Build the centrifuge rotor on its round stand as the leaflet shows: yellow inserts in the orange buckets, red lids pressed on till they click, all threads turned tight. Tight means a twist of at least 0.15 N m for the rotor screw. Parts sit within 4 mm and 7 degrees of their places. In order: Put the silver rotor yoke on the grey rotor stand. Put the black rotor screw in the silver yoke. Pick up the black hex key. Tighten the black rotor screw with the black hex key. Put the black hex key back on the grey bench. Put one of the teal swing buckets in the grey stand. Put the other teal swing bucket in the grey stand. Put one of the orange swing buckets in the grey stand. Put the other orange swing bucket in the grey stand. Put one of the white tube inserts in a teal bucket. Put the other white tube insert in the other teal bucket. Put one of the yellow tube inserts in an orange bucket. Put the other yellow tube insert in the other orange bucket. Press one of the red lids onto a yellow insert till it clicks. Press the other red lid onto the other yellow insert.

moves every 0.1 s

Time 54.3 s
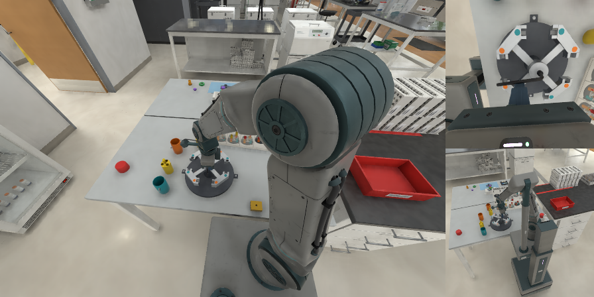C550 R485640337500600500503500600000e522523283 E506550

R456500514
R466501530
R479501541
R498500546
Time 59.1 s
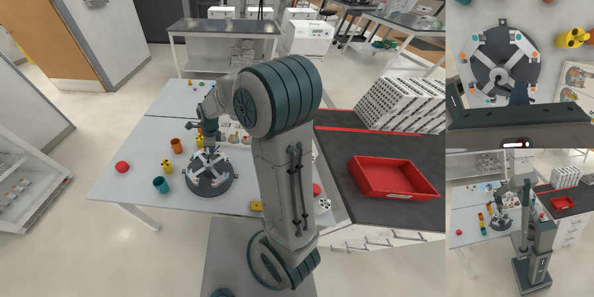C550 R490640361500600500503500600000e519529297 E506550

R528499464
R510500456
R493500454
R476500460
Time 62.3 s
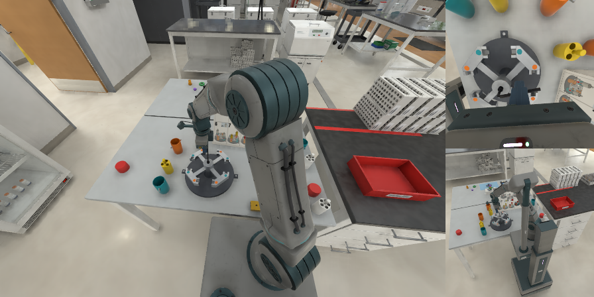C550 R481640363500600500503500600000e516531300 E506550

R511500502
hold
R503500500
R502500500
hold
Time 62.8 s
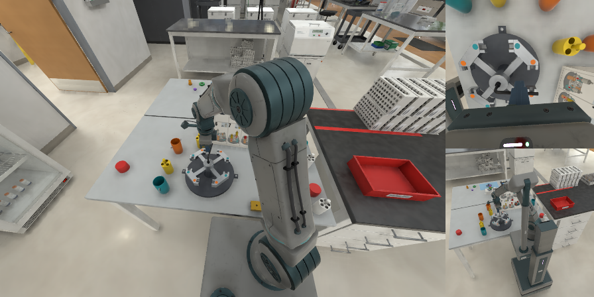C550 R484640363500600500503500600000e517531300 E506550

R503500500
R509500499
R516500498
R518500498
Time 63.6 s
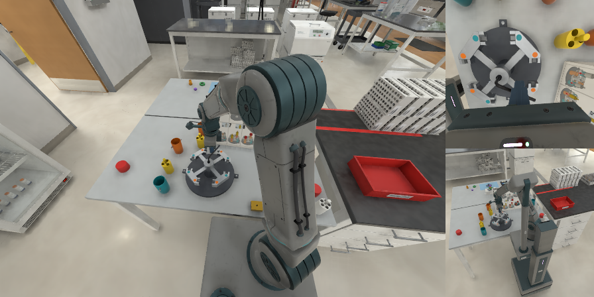C550 R489640362499600500503500600000e520529299 E506550

hold
hold
R499496504500500500500
R492491505500500502500
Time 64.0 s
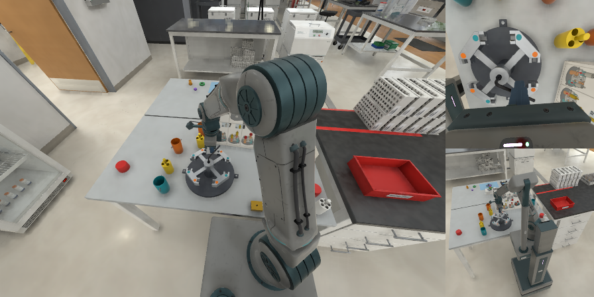C550 R488640362499600500503500600000e520529299 E506550

R489484503500500508500
R490481500501500514500
R496483498501502518500
R499489497501503519500
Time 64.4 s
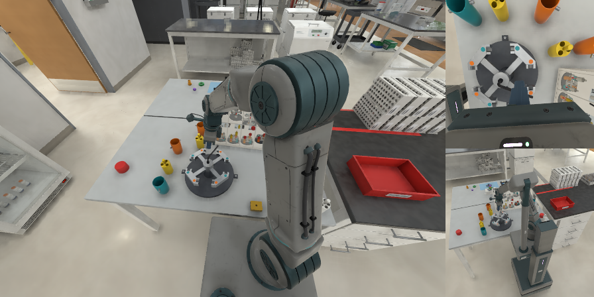C550 R484633363481598501505500600000e525527296 E506550

R501496497501504519500
R502499497502505519540
R504500496502506519540
R505500496502506519540
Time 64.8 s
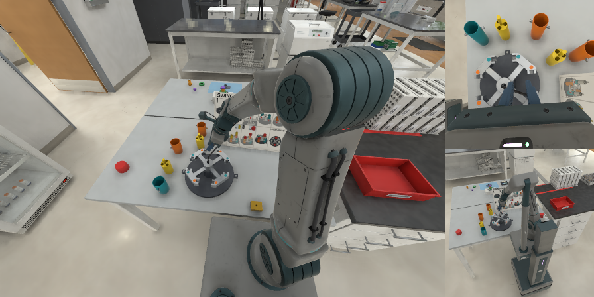C550 R485632361456589506512500599039e533525293 E506550

R505500497502506519540
R505500498503506519540
R505500498504506519531
R505499497504506519500
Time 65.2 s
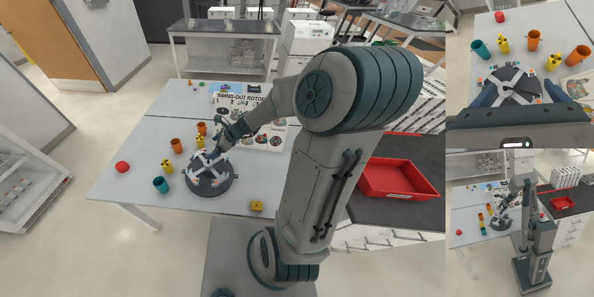C550 R487632360434574514521500598109e540525294 E506550

R505499497504506519500
R506499497505506519500
R506499498505506519500
R506499498506506518500
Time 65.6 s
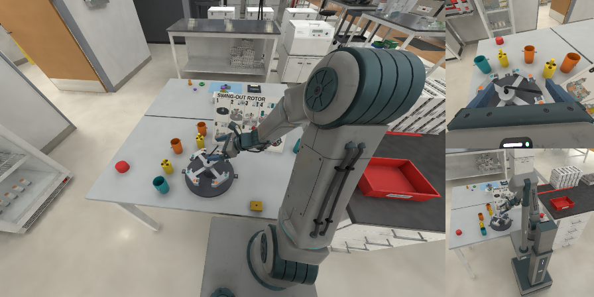C550 R489632359418552525530500596109e545527299 E506550

R506500498506506518500
R506501498507506518500
R505503499507506518500
R504506499507507517500
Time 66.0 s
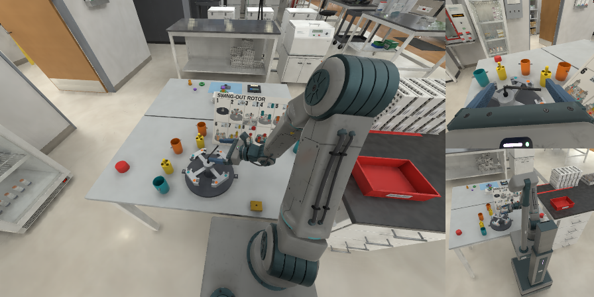C550 R491632358411527537538500592109e551533310 E506550

R503509500507507516500
R502511501507507515500
R501510501506506512500
R500508500504505508500
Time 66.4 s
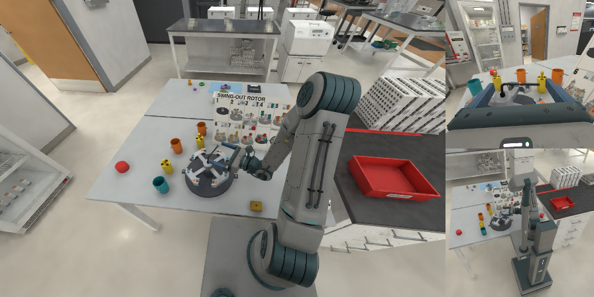C550 R492636358412504547547500588109e558547326 E506550

hold
R500501500
hold
hold
R496502502
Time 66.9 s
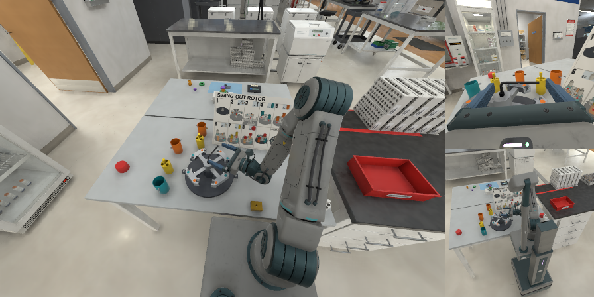C550 R492637358413500549549500587109e559550329 E506550

R492503503
R491504504500501500500
R492504503
R495502502
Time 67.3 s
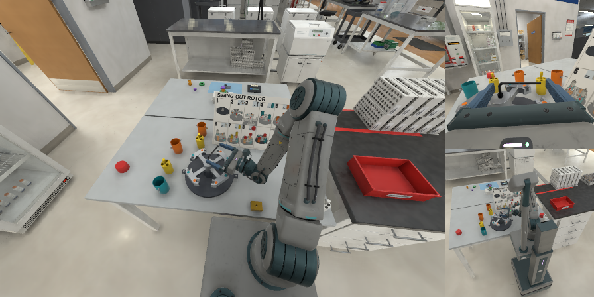C550 R489638360413500550550500587109e557552331 E506550

hold
R500500500
hold
R500500500500500500460
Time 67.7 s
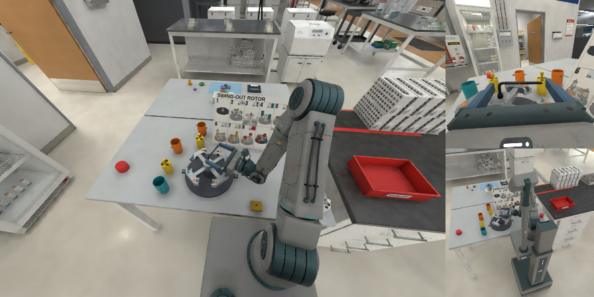C550 R488638360413500550550500587109e557553332 E506550

R500500500500500500460
R500500500500500500460
R500500500500500500490
R500499500500500500490
R501496500500500500490
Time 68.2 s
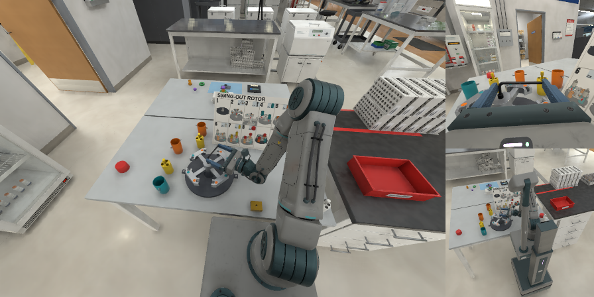C550 R488638360413500550550500587095e557552332 E506550

R501493501
R502488501500499500500
R504487500500497499500
R511488500498492496500
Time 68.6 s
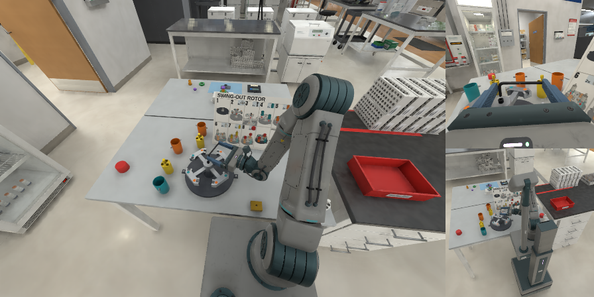C550 R490634360412502547547500588095e557548327 E506550

R519491500497487493500
R525495501496485491500
R526500500496484490500
R526503501497483489500
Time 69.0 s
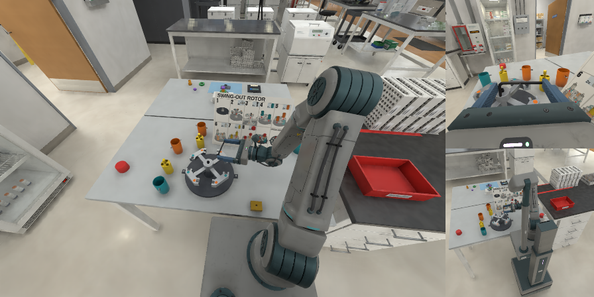C550 R500632360405516526527500596095e559540318 E506550

R526503501498483489500
R527503500498483489500
R527503499499483489500
R528503500500483489500
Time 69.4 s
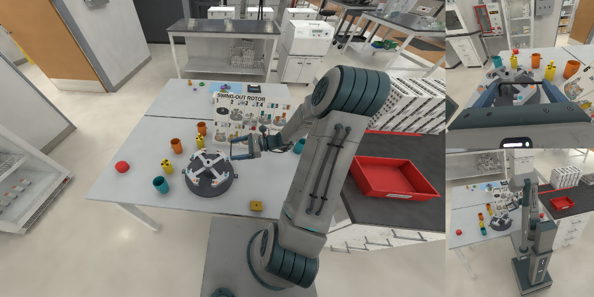C550 R511634360405531502502500600095e560539316 E506550

R528503501500483489500
R528503501501483489500
R528503501502483490500
R528503500502483490500
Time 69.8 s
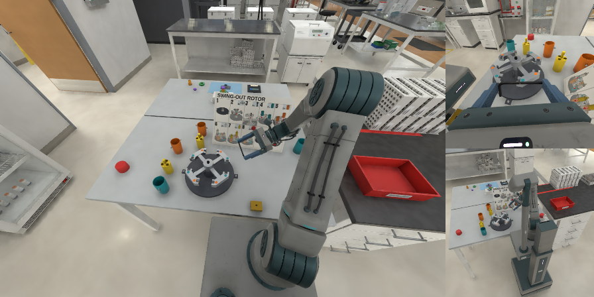C550 R523635361413546480477499597095e560540318 E506550

R528503501502483489500
R528502502503483490500
R529502502504483490500
R530503502505483490500
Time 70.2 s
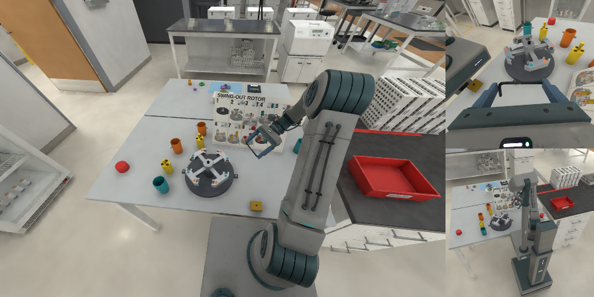C550 R536636361429559463454500589095e559542321 E506550

R530502503506483491500
R531502504506483491500
R532502505506483491500
R532502505507483492500
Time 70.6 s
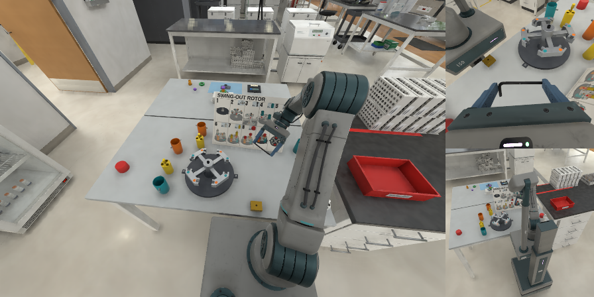C550 R549637363448571453433500574095e559544323 E506550

R532502506508483492500
R533502507508483492500
R534502508508483493500
R534502509509483494500
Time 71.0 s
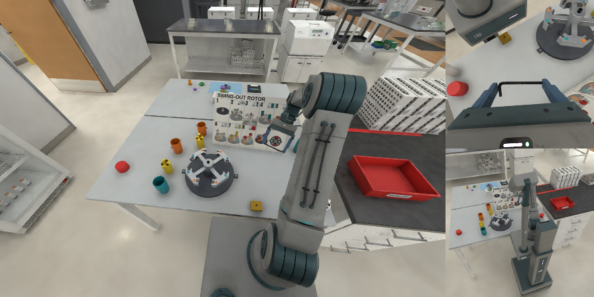C550 R563638366467581451417500556095e559545323 E506550

R535501509510483494500
R535501511510484494500
R536501512510484495500
R538501514511483496500
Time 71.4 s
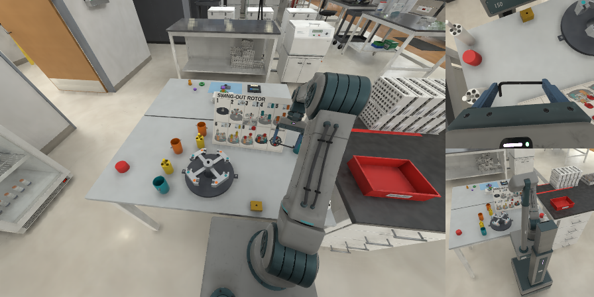C550 R578638371485590458406500534095e561545323 E506550

R539500516511483496500
R541500518512484496500
R542501521512484497500
R546500525512485498500
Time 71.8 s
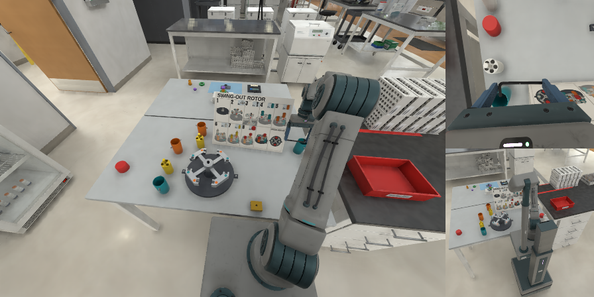C550 R596638379497596472401500510095e566546322 E506550

R548500529512485499500
R548502532512485500500
R545504534511484500500
R539507535510483501500
